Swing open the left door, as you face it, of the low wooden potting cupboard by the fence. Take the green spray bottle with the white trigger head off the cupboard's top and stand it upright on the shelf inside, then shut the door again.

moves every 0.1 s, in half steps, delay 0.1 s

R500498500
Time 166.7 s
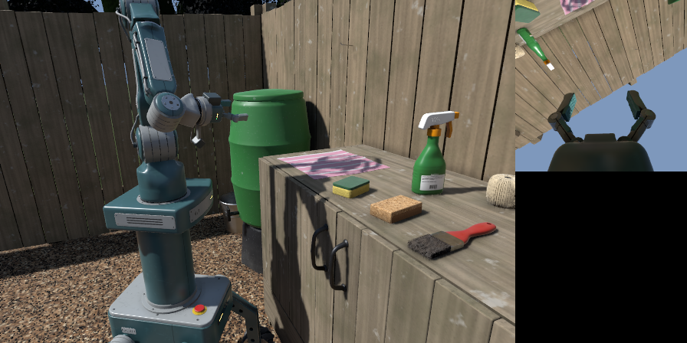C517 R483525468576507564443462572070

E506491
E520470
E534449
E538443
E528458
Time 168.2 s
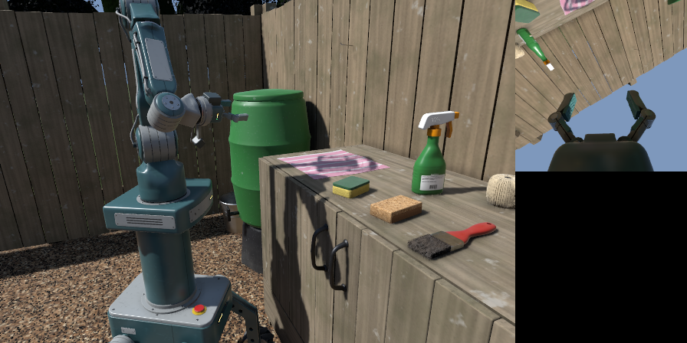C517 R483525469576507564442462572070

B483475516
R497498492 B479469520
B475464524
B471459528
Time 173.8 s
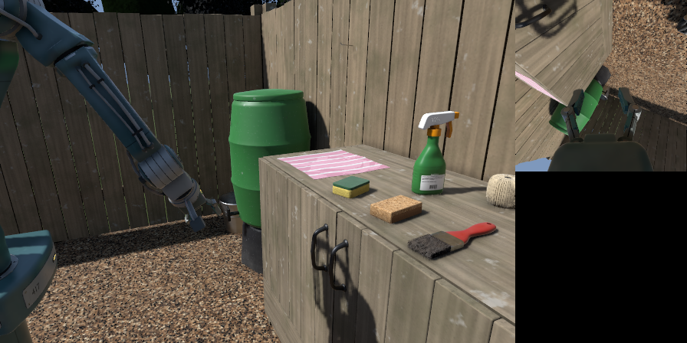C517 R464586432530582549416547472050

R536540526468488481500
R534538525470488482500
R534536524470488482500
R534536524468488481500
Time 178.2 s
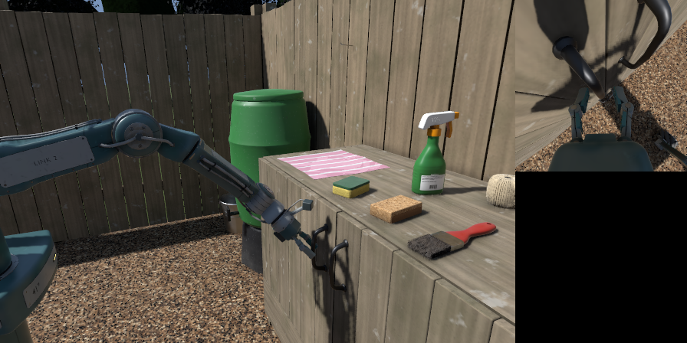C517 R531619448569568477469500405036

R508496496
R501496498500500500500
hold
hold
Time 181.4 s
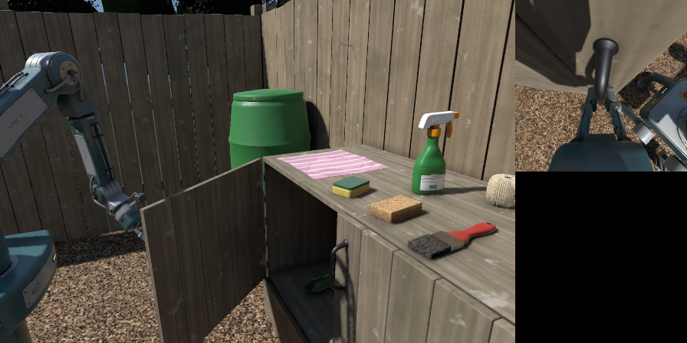C517 R410619472567568471462499408011

R419498575499500504500
R421498578499500504500
R424498581499502502500
R427496584
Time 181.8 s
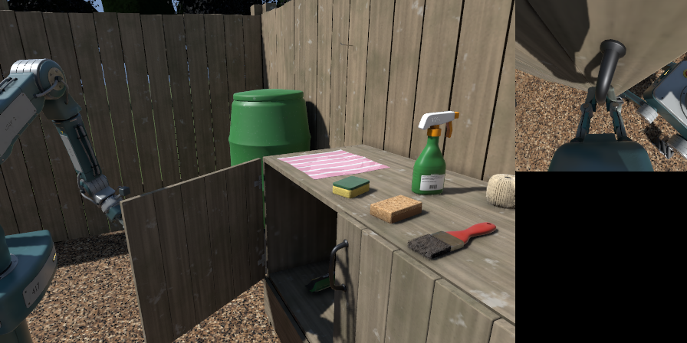C517 R392619488567568471460500408011

R431496585499500502500
R435496586499500502500
R439496586
R446496577499500504500
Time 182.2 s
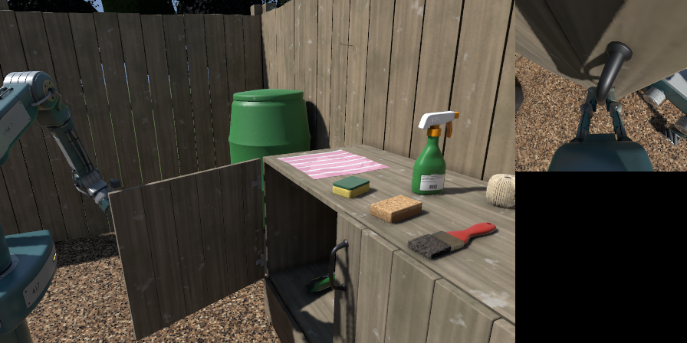C517 R379619507567568470458501409011

R457494562
R468494547497500501500
R478494529
R486494517497500501500
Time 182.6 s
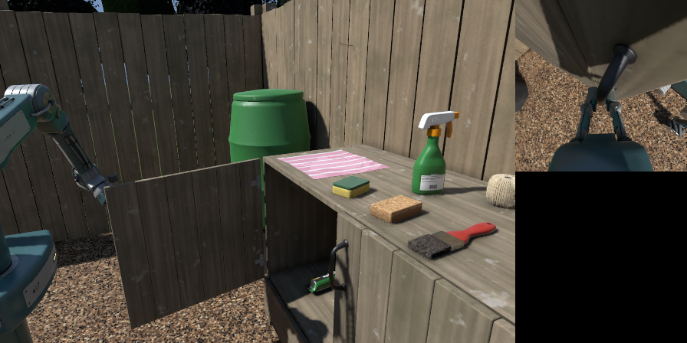C517 R371619520567568470457502410011

hold
R494496498499500504500
hold
hold
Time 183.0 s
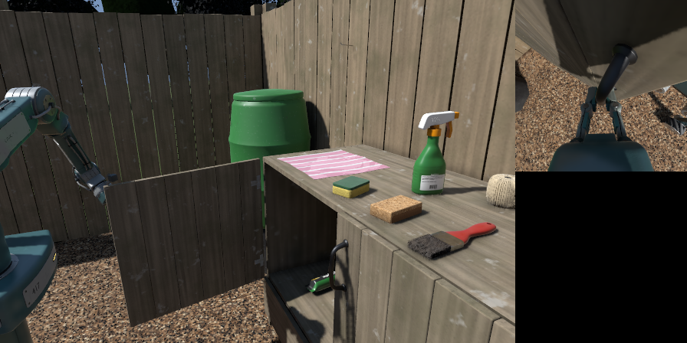C517 R371619522567568469457502410011

R499496497500500500500
hold
hold
hold
R501496498500500500500
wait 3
R499496497500500500525
hold
hold
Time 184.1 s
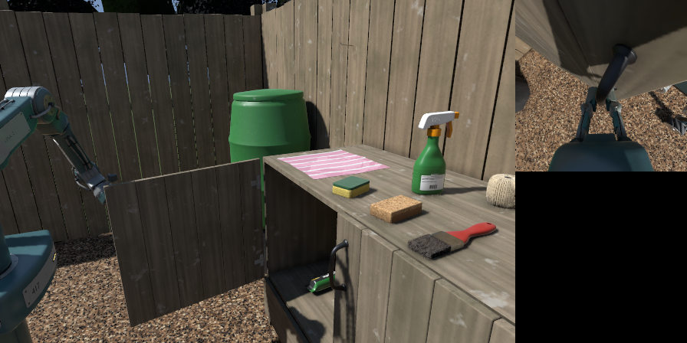C517 R371619522567568470457503410012

R501498498
R498496499
R491490501497500501500
R479478506495500503500
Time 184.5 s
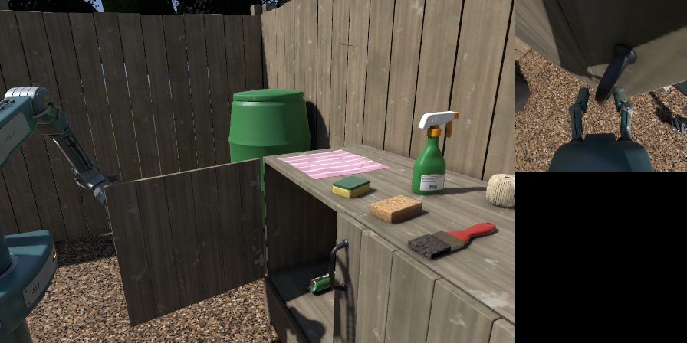C517 R371619522567568470457503410036

R467462512
R462446515497500501535
R469428513
R481412508
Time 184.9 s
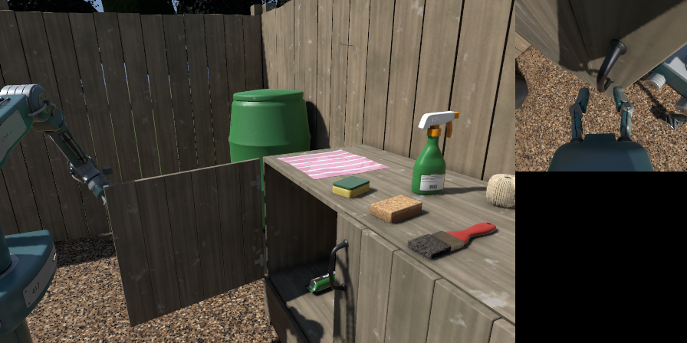C517 R364611524566568468457500410036

R496398501
R508390494
R514390488499500502500
R519392485
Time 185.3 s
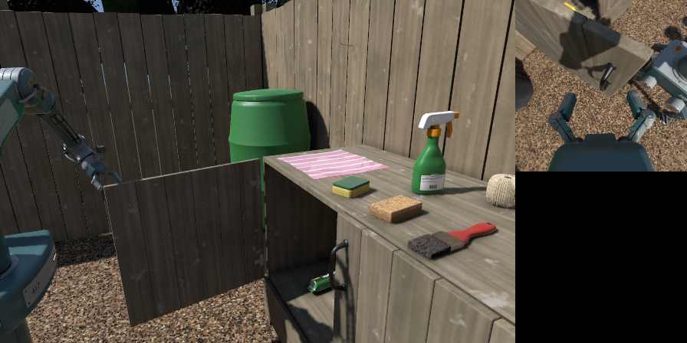C517 R363591525566568468457499410070

R532396485499498504500
R549404484498498506500
R569422486499496508500
R585440489501494511500
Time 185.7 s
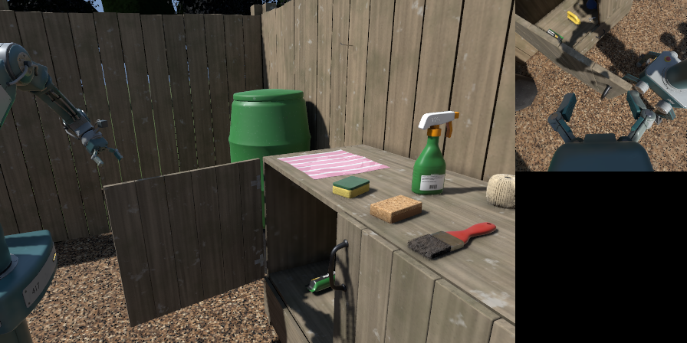C517 R370569522564570468458497409070

R597458493503492511500
R604472495503492511500
R607480492503490511500
R606482490505490510500
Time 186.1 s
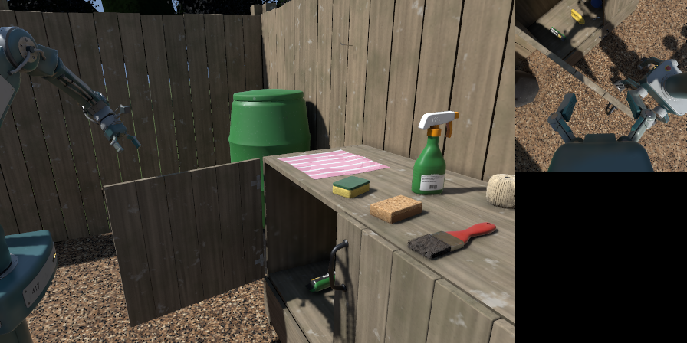C517 R390560521559576473463495407070

R605480485506488508500
R605478481505488506500
R604478476505488504500
R601476471505488504500
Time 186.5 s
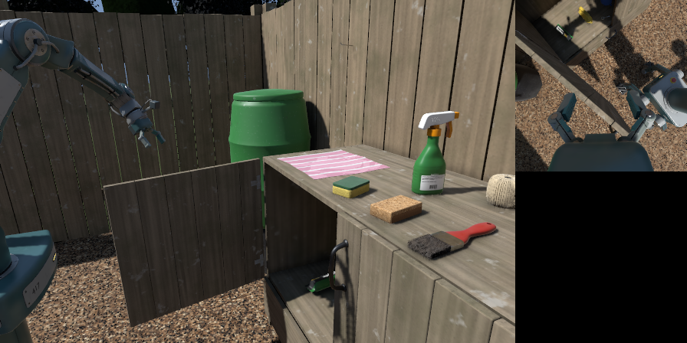C517 R413557518556580480471496404070

R599474466504488501500
R598472462504488499500
R597470459504488499500
R596470455504488499500
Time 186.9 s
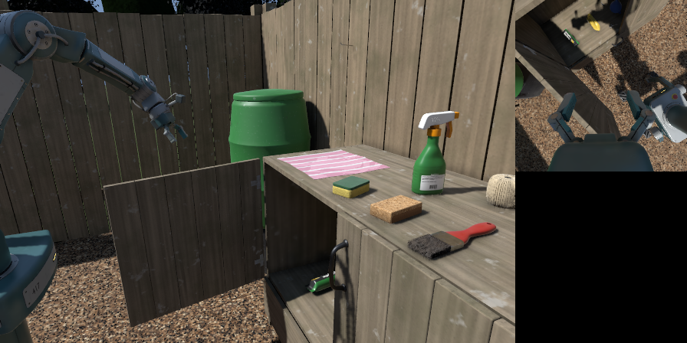C517 R435552512556582487480498402070

R593468452503488497500
R588468446502490494500
R586468441502490492500
R585466439502488492500
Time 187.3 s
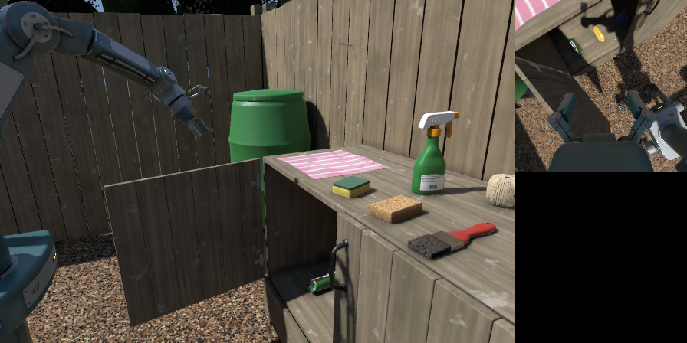C517 R455546502558581494488500401070

R581464436501488492500
R578462433499490489500
R575460429499490489500
R571462428497490489500
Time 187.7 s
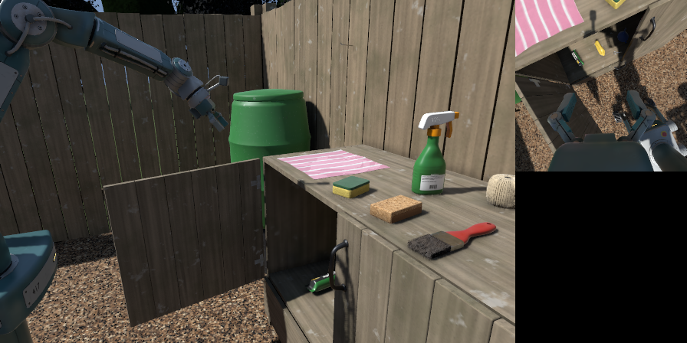C517 R473539488563578499497502400070

R561466433497492489500
R548470442497494489500
R532476458498496493500
R519484473499496496500
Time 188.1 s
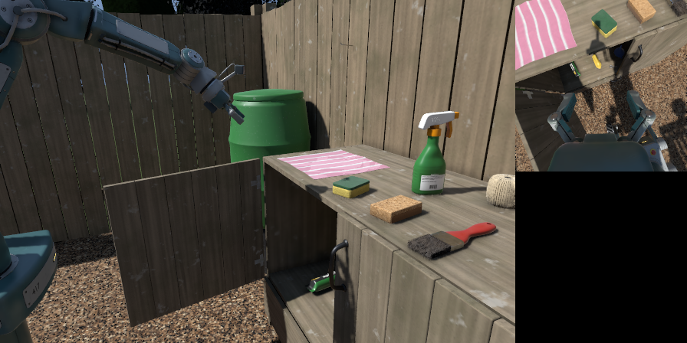C517 R487533474569573502503500400070

R509490486
hold
hold
hold
hold
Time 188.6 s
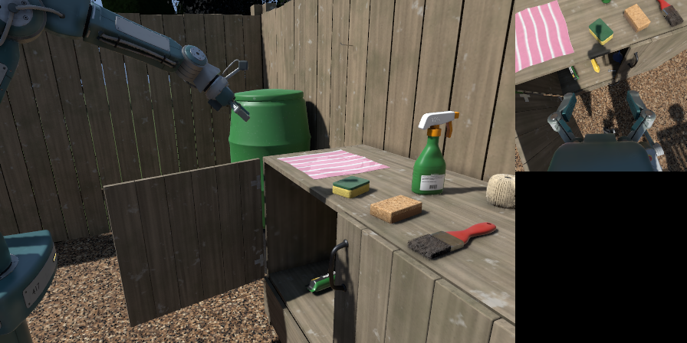C517 R490531471570572503505499400070

hold
B505498500
B513494501
B523489501
B532485501
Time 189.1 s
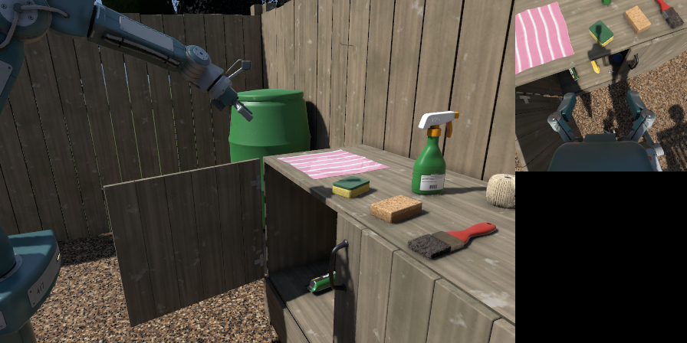C517 R493531471570571503505499400070

B540482501
B547479502
B553477502
B557475502
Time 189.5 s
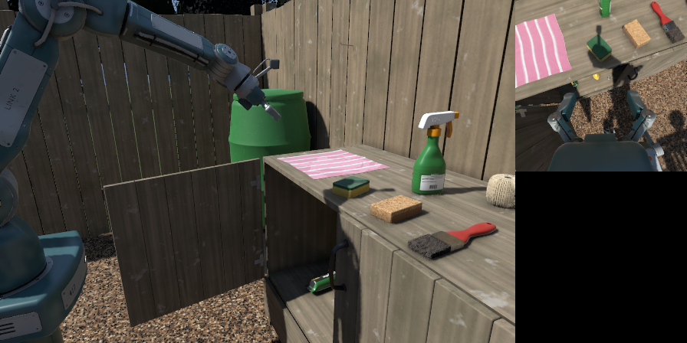C517 R512531469570572503506499400070

B560473502
B562472502
B563472502
B562473503
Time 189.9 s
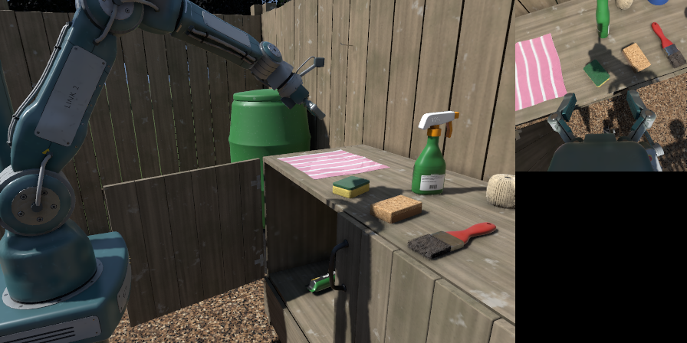C517 R541531467570572504506499400070

B559474503
B555476502
B550478501
B544481501
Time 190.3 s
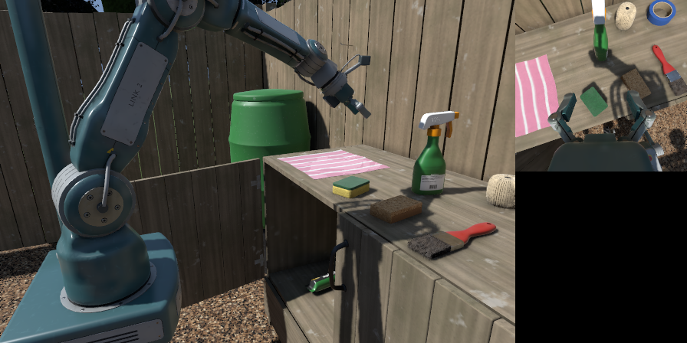C517 R567531465570572504507499400070

B536484501
B528487501
B519491501
B510496501
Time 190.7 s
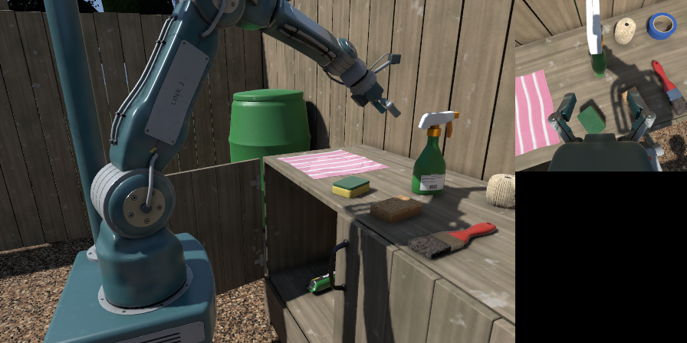C517 R583531464570572504507499400070

hold
hold
hold
hold
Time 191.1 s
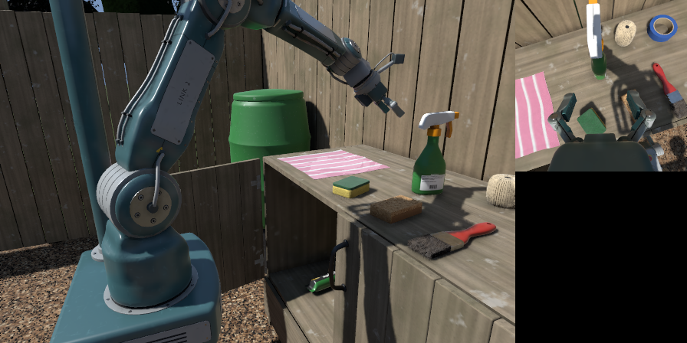C517 R584531464570572505507499400070

hold
hold
R507498498
R519500500
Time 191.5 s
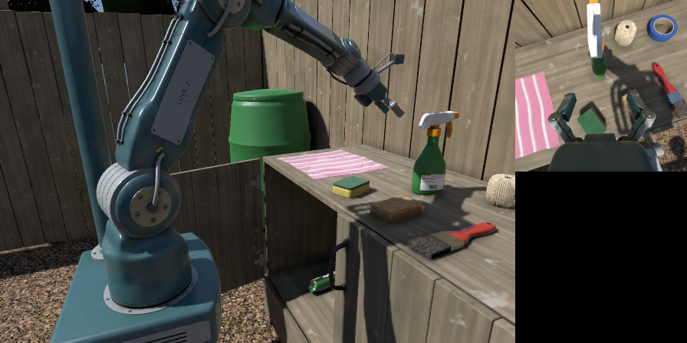C517 R584531464570572504507499400070

R537504504
R554508508501500498500
R567510508
R569510509
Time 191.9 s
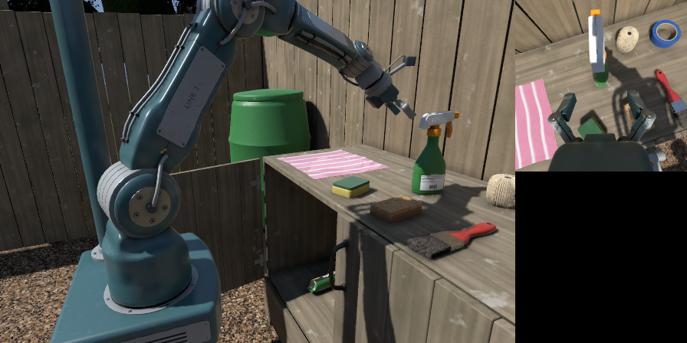C517 R594533466570571505507499400070

R563510507
R554508504501500498500
R550506502
R546504501503500499500
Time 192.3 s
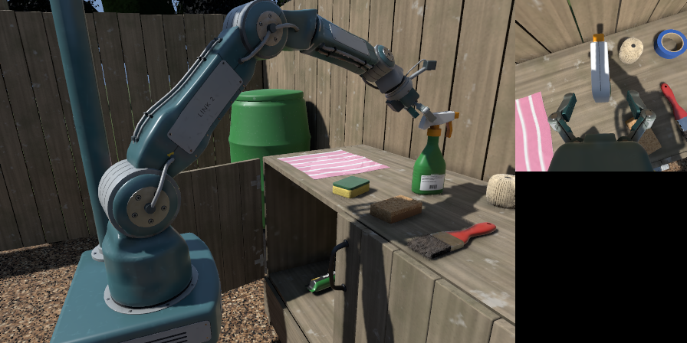C517 R607536468570571504507499400070

R536504500
R523500500
R511498499
hold
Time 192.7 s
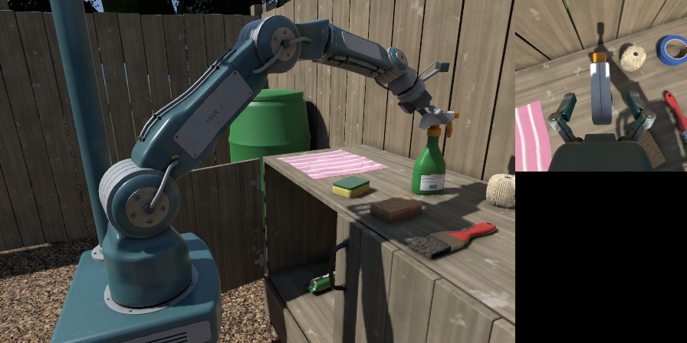C517 R614537468570571505507500400070

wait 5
R497496497
hold
hold
hold
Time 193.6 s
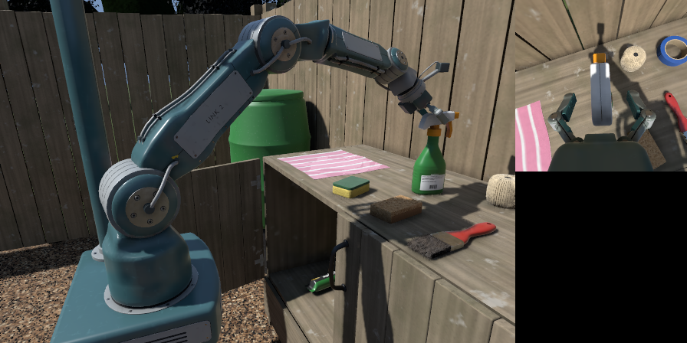C517 R614537468571571505507500400070

R499496497500500500460
R499496497500500500460
R499496497500500500460
R499496497500500500460
R499496497500500500460
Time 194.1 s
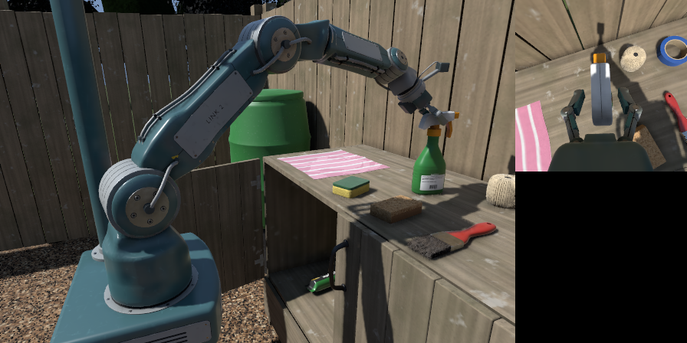C517 R614537468570571505507500400040

hold
R499492497
R497482497
R494460494
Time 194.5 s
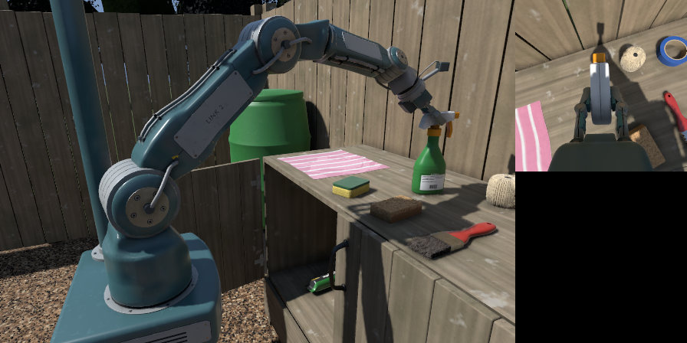C517 R614537468570571505507500400024

R488432492
R478418490
R467422491
R449440489
